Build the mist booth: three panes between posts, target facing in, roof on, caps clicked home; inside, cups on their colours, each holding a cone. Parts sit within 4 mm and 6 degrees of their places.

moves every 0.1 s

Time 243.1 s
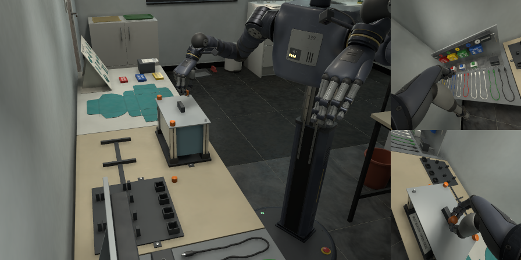C529 R492644602500600500436500423015t515530624i523561626m507560625r490542556l478542551e557622674 L573580416500600500571500571096t515512623i521394624m504394625r487393622l472396602e663564447

R502503553501490500500e537491510
R502506552501490500500e531494505
R503512549501490500500e526506495
R503516543500491500500e520509492
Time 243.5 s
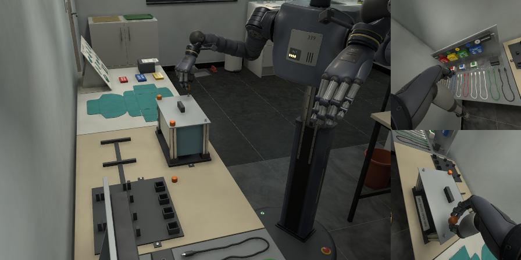C529 R493648625500600500448500415015t515530624i523561626m507560625r490542556l478542551e572621675 L573580416500600500571500571096t515512623i521394624m504394625r487393622l472396602e662564447

R502519529500494500500
R501519516501497500500
R500512506
hold
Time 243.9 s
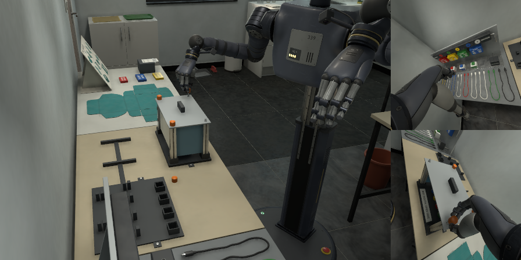C529 R493654631500600500452500413015t515530624i523561626m507560625r490542556l478542551e576623674 L573580416500600500571500571096t515512623i521394624m504394625r487393622l472396602e663564448

R500501500
hold
R500500500
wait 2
R500503500
R501506500
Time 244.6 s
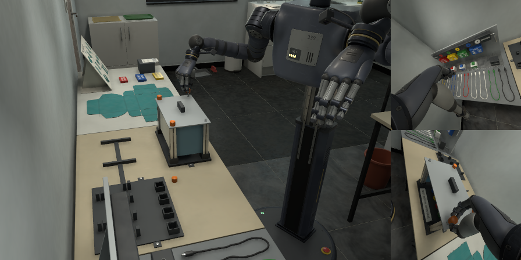C529 R493655631500600500451500413015t515530624i523561626m507560625r490542556l478542551e576623674 L573580416500600500571500571096t515512623i521394624m504394625r487393622l472396602e663564448

R501507500
R500507500
R500508500
R500507500
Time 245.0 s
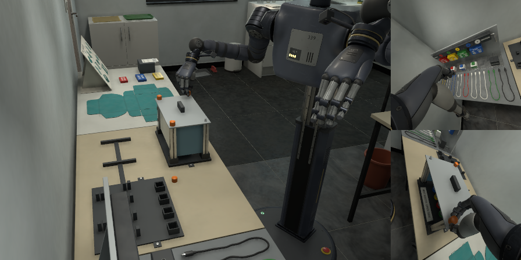C529 R493658631500600500452500413015t515530624i523561626m507560625r490542556l478542551e577624673 L573580416500600500571500571096t515512623i521394624m504394625r487393622l472396602e663564448

R500504500
hold
hold
hold
Rt500507498i500496499m500497499
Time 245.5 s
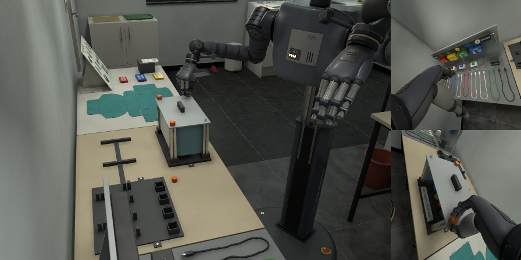C529 R493659631500600500451500413015t515530624i523561626m507560625r490542556l478542551e578624673 L573580416500600500571500571096t515512623i521394624m504394625r487393622l472396602e663564448

Rt500499500i500499500m500499500
Rt500499500i500502500m500502500
Rt500498500i499503500m500503500
Rt500497500i500504500m500504500
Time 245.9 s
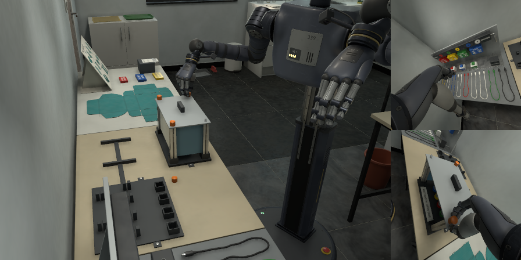C529 R493659631500600500451500413019t515528624i524562626m507562625r490542556l478542551e578624673 L573580416500600500571500571096t515512623i521394624m504394625r487393622l472396602e663564448

Ri500503500m500503500
Rt500499500i500504500m500504500r500499502l500499501
Rt500501500i500502500l500498504
Rr500499506l501497504
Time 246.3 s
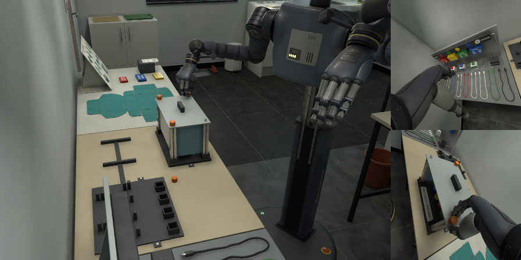C529 R493659631500600500451500413025t515526624i523567626m507567625r490541558l478540553e578624673 L573580416500600500571500571096t515512623i521394624m504394625r487393622l472396602e663564448

Rr500499504l501499505
hold
Rr500500502l500500503
Rr500500502
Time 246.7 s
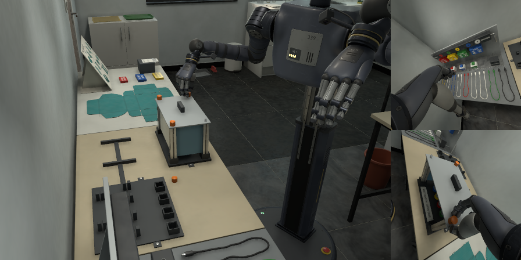C529 R493659631500600500451500413025t515527624i524567626m507567625r490540563l478539558e578624673 L573580416500600500571500571096t515512623i521394624m504394625r487393622l472396602e663564448

R500496500t500496500i500504500m500504500l500500502
R500488500r500500502
R499480496500502500500r500500502
R498476487500505500500
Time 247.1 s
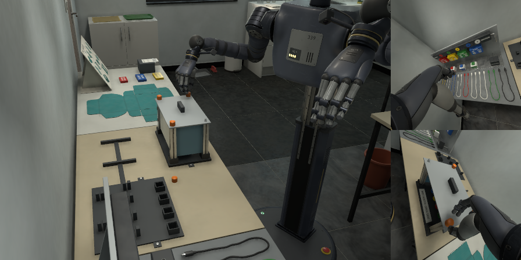C529 R493653630500600500449500414032t515523624i524571626m507571625r490540565l478539559e577623674 L573580416500600500571500571096t515512623i521394624m504394625r487393622l472396602e663564448

R497477475500510500500r500500501
R496481464500515500500
R495485458500518500500
R494489457500518500500
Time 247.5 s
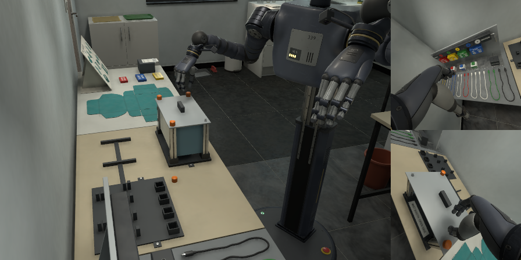C529 R491645614500600501431500427033t515523624i524571626m507571625r490540566l478539559e570624673 L573580416500600500571500571096t515512623i521394624m504394625r487393622l472396602e663564448

R494492458499518500500
R495494458499519500500
R495496457499519500500
R495497457500519500500e454513477
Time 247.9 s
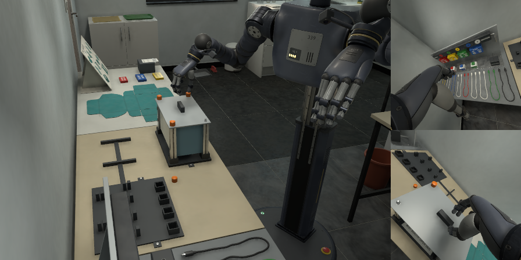C529 R489643595500600500414500449033t515523624i524571626m507571625r490540566l478539559e555629667 L573580416500600500571500571096t515512623i521394624m504394625r487393622l472396602e663564448

R494499457500519499500e451513471
R494500457499518500500e452511465
R494502457500518500500e456513458
R495504458500519500500
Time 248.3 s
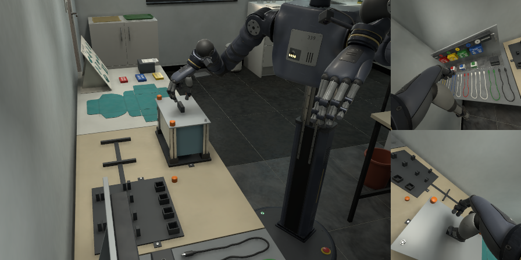C529 R487643576500600501403500476033t515523624i524571626m507571625r490540566l478539559e534635652 L573580416500600500571500571096t515512623i521394624m504394625r487393622l472396602e662564447

R495505457499519500500
R495507457499518500500
R496507461500516500500
R498507466500512500500e475493469
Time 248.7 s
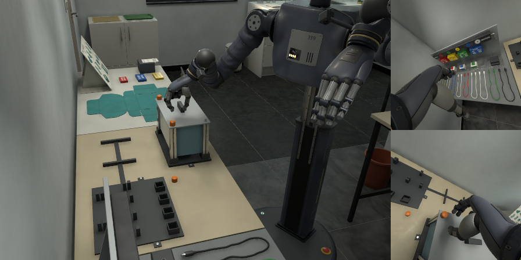C529 R485646558500600500400500502033t515523624i524571626m507571625r490540566l478539559e524641627 L573580416500600500571500571096t515512623i521394624m504394625r487393622l472396602e662564447

R499507471499510500500e452464493
R497509476500511500500e444450497
R495514473500513499500e452453481
R494519465499516499500e465464465
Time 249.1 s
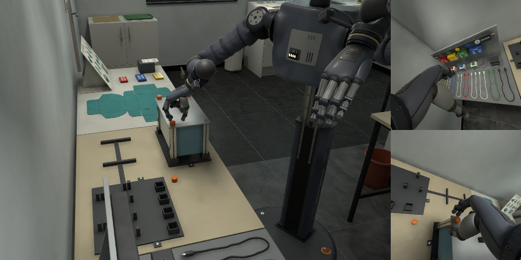C529 R483651546500600500402499520033t515523624i524571626m507571625r490540566l478539559e504624621 L573579417500600499571500571096t515512623i521394624m504394625r487393622l472396602e663564447

R495526461499517499500e482482455
R496531460500517499500e499501452
R497538466500515500500e510513457
R497544474499511500500
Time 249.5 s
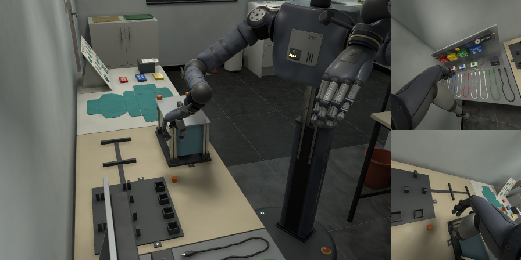C529 R482666530500600501410500543033t515523624i524571626m507571625r490540566l478539559e501621601 L573580416500600500571500571096t515512623i521394624m504394625r487393622l472396602e663564448

R498549484499507500500
R500552491500504500500
R500552497
R501550500e512512496
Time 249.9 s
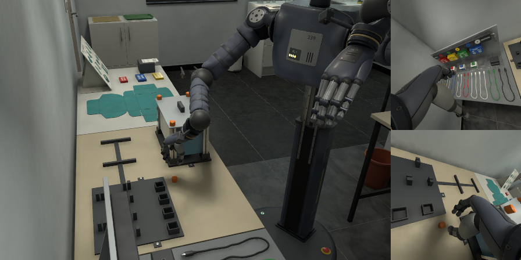C529 R481689526500600501412500548033t515523624i524571626m507571625r490540566l478539559e509629593 L573580416500600500571500571096t515512623i521394624m504394625r487393622l472396602e662564447

R501540501
R501528500499500500500
R500515501
R500506501
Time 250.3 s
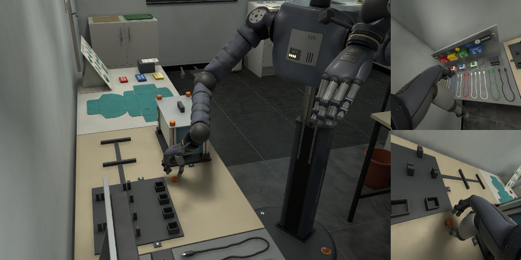C529 R481699526500600500412500548033t515523624i524571626m507571625r490540566l478539559e512632592 L573580416500600500571500571096t515512623i521394624m504394625r487393622l472396602e662564447

hold
hold
R500506500
R500513501
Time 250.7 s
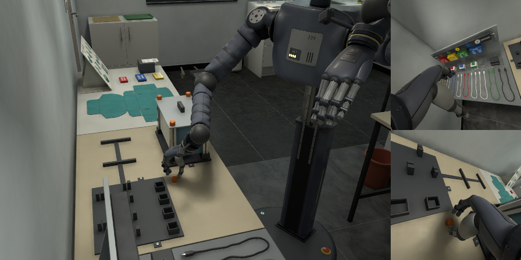C529 R481701526500600500412500548033t515523624i524571626m507571625r490540566l478539559e513632592 L573580416500600500571500571096t515512623i521394624m504394625r487393622l472396602e662564447

R501515501
R500514501
R500509501
hold
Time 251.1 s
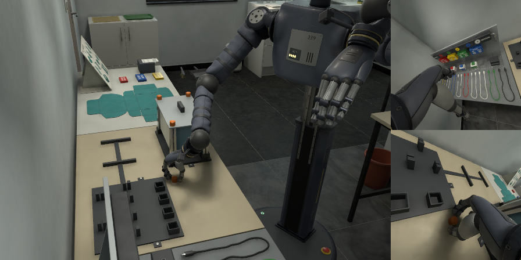C529 R481706526500600500412500548033t515523624i524571626m507571625r490540566l478539559e514634591 L573580416500600500571500571096t515512623i521394624m504394625r487393622l472396602e662564447

hold
Rt500504500i500494500m500496500
Rt500505500m500495500
Rt500505500i500493500m500495500
Rt500504500i500493500m500495500
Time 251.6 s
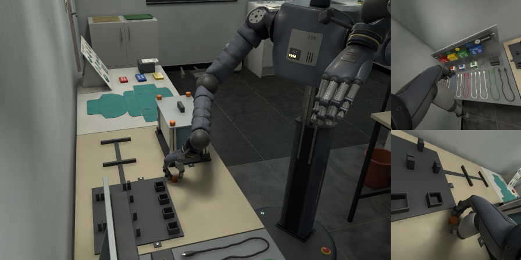C529 R481706526500600500412500548023t515527624i524565626m507566625r490540566l478539559e515634591 L573580416500600500571500571096t515512623i521394624m504394625r487393622l472396602e662564447

Rt500504500i500493500m500495500
Rt500504500i500493499m500495500
Rt500499500i500498499m500494500
Rt500502500i500497499m500499500
